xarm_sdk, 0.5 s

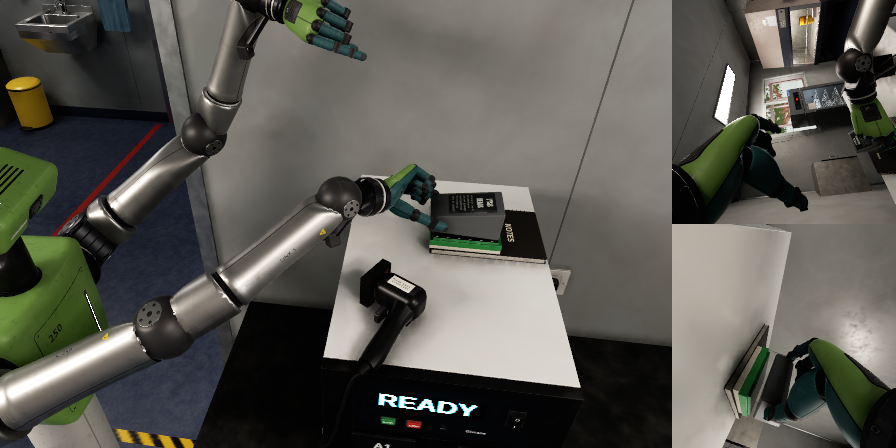R 793 153 1404, 92 -3 -39, 5 100 6, 50, tips 15 2 125, 16 89 127, 6 45 63, -10 43 56, -22 42 51. L 631 230 1666, 90 3 -43, -14 96 -23, 72, tips 15 13 123, 15 -105 124, 6 -43 74, -10 -41 66, -22 -39 60. Camera 652 -642 1961, -5 80 -60, 100 6 0
right.set_servo_cartesian([792.8, 153.0, 1403.5, 171.9, 66.7, 169.4])
right.set_gripper_position(442)
right.move_thumb(15.1, 1.8, 125.2)
right.move_index(15.9, 88.8, 126.7)
right.move_middle(6.4, 44.6, 62.6)
right.move_ring(-10.3, 42.9, 56.2)
right.move_little(-22.0, 41.9, 50.9)
left.set_servo_cartesian([631.2, 230.0, 1666.0, -152.0, 60.6, -146.8])
left.set_gripper_position(637)
left.move_thumb(14.7, 12.5, 122.8)
left.move_index(15.2, -105.3, 123.7)
left.move_middle(6.1, -43.5, 74.0)
left.move_ring(-10.3, -40.6, 65.9)
left.move_little(-21.8, -38.9, 59.6)

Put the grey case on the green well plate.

right.set_servo_cartesian([798.5, 154.1, 1389.5, 171.5, 67.2, 170.0])
right.set_gripper_position(307)
right.move_thumb(16.7, 39.8, 121.2)
right.move_index(16.8, 58.8, 123.6)
right.move_ring(-10.6, 42.4, 55.6)
right.move_little(-21.6, 41.9, 51.0)
left.set_servo_cartesian([630.9, 229.8, 1666.1, -152.0, 60.6, -146.8])
left.set_gripper_position(636)
left.move_thumb(14.8, 12.5, 123.2)
left.move_index(15.1, -105.7, 124.2)
left.move_middle(6.1, -43.5, 74.1)
left.move_little(-21.5, -38.9, 59.7)
